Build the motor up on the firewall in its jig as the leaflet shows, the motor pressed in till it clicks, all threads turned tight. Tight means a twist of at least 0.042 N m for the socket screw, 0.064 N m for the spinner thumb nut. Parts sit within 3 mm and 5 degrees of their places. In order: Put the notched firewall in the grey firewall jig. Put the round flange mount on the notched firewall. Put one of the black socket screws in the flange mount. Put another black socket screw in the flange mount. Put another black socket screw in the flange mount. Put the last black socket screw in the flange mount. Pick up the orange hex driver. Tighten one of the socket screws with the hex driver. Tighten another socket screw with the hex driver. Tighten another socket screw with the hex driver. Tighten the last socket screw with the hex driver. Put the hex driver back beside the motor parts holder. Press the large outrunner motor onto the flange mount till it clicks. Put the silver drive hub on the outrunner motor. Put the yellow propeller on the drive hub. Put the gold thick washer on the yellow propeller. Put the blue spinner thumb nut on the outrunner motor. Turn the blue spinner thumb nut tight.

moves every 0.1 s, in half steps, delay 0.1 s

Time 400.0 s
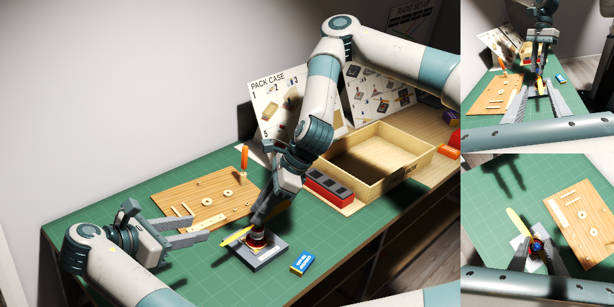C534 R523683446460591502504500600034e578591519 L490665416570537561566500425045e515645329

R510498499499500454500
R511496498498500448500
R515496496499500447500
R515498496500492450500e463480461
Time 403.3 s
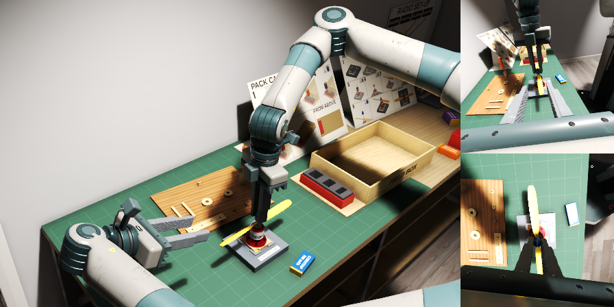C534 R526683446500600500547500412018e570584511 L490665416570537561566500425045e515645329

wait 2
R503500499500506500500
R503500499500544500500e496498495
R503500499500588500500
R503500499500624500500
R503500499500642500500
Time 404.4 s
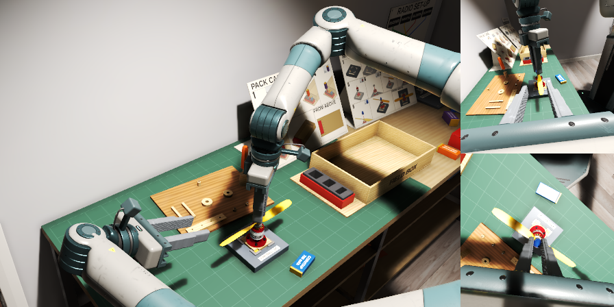C534 R526683446500600500441500420018e570585511 L490665416570537561566500425045e515645329

R503500499500654500500
R503500499501654498500
R503500499501652498500
R503500499501652498500e497506498
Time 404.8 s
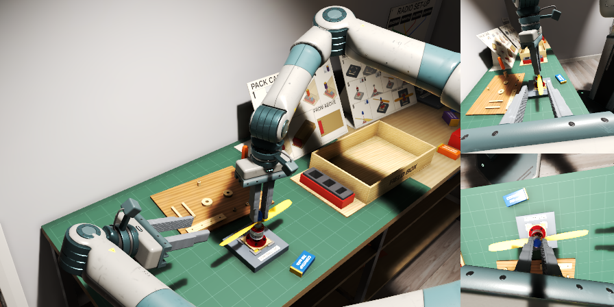C534 R526683446500600500403500478018e570585511 L490665416570537561566500425045e515645329

R503500499500652500500
R503500499500652500500e498502499
R503500499500652500500
R503500499500652500500
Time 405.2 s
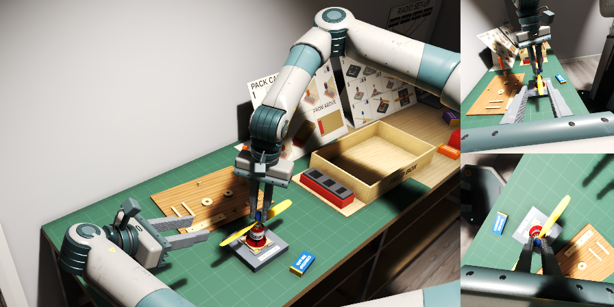C534 R526684446500600500416500554018e570585511 L490665416570537561566500425045e515645329

R503500499501654498500e497506498
R503500499501654498500
R503500499500654500500e498502499
R503500499500652500500
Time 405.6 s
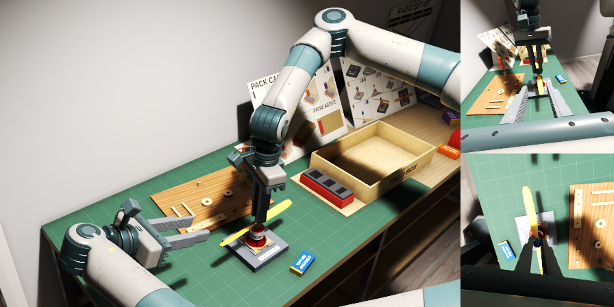C534 R526684446500600500481500598018e570586511 L490665416570537561566500425045e515645329

R503500499500652500500
R503500499500652500500e498506499
R503500499500652500500
R503500499500654500500e496498495
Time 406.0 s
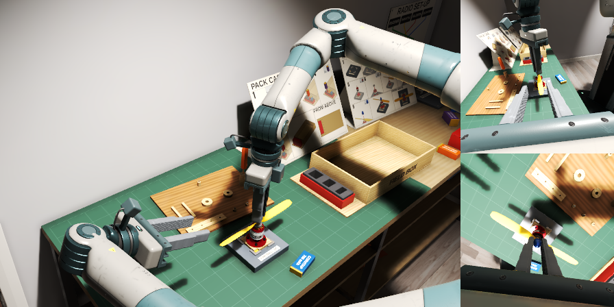C534 R526684446500600500566500575018e571586512 L490665416570537561566500425045e515645329

R503500499500654500500
R503500499500646500500
R503500499500608500500
R503500499500564500500
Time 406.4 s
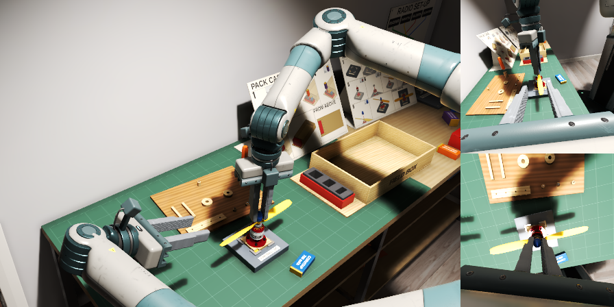C534 R526684446500600500599500516018e571586512 L490665416570537561566500425045e515645329

hold
hold
hold
hold
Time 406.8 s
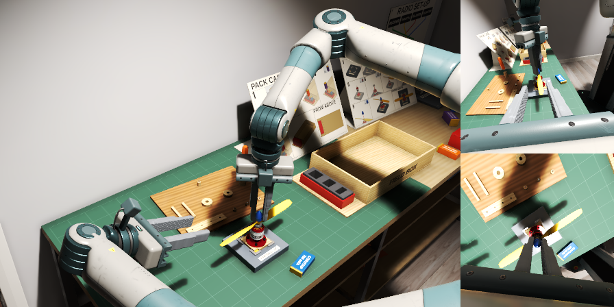C534 R526684446499600500600501497018e571586512 L490665416570537561566500425045e515645329

R503498499500500500514
hold
hold
hold
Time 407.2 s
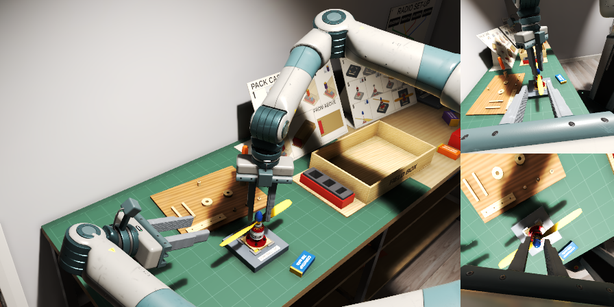C534 R526684446500600500600500497032e571586512 L490665416570537561566500425045e515645329

R501498498500492500500
R501498498500454500500
R501498498500410500500e494502494
R503498499500374500500
R503498499500358500500
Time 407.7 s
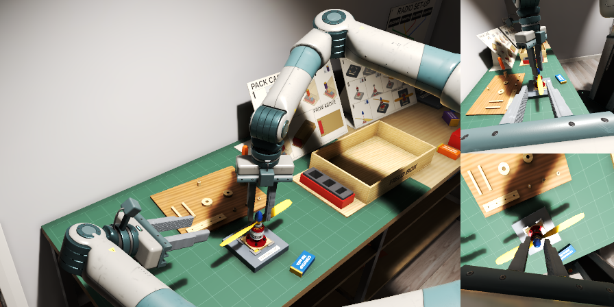C534 R526684446500600500597500522032e571586512 L490665416570537561566500425045e515645329

R503498499500352500500e496498495
R503498499500350500500
R500498500500348500500
R501498498500346500500e498498499
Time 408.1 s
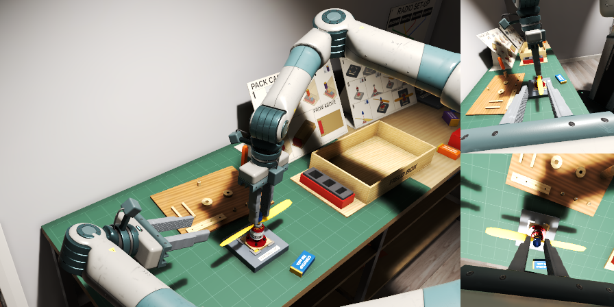C534 R526684446500600500554500584032e570586511 L490666416570537561566500425045e515645329

R501500498500346500500
R503500499500346500500
R503500499500348500500e498500499
R503498499500348500500
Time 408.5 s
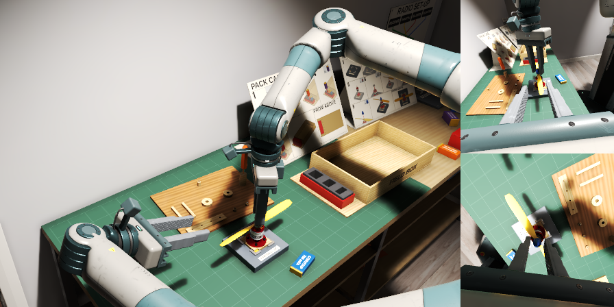C534 R526684446500600500476500597032e570586511 L490665416570537561566500425045e515645329

R503498499500348500500
R503498499500348500500e500496500
R503498499500348500500
R501498498498348499500
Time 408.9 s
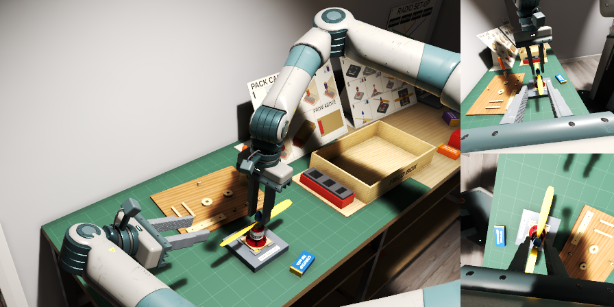C534 R526684446500600501409500542032e570585511 L490666416570537561566500425045e515645329

R501498498498346499500e498502499
R501498498500346500500
R502498501500346500500
R503498499500348500500e496496495
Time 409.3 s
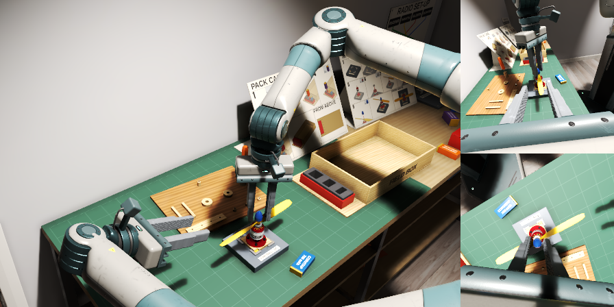C534 R526684446500600500404500472032e570585511 L490665416570537561566500425045e515645329

R503498499500348500500
R501498498500348500500
R501498498500348500500
R502498501500348500500e496500495
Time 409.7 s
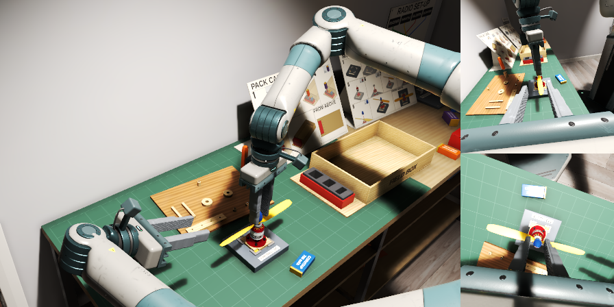C534 R526684446500600500453500412032e570584511 L490665416570537561566500425045e515645329

R502498501500348500500
R502498501500354500500
R501498498500392500500
R503498499500436500500
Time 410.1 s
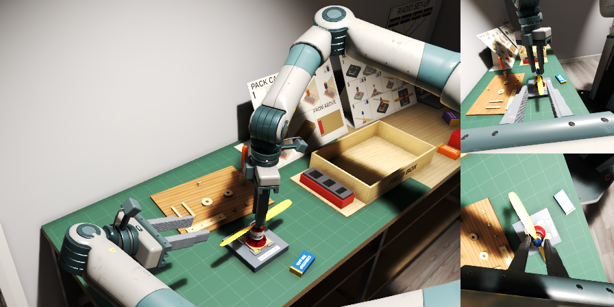C534 R526684446500600500530500404032e570584511 L490665416570537561566500425045e515645329

hold
hold
hold
hold
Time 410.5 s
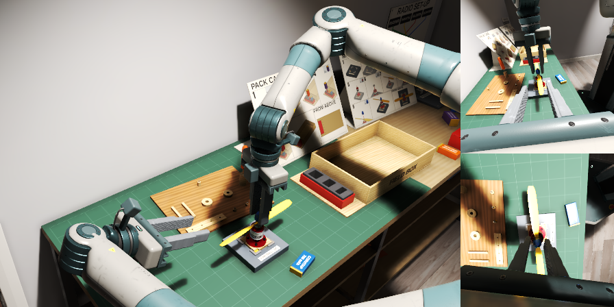C534 R526684446500600500547500412032e570584511 L490665416570537561566500425045e515645329

R501498498500500500468
hold
hold
hold
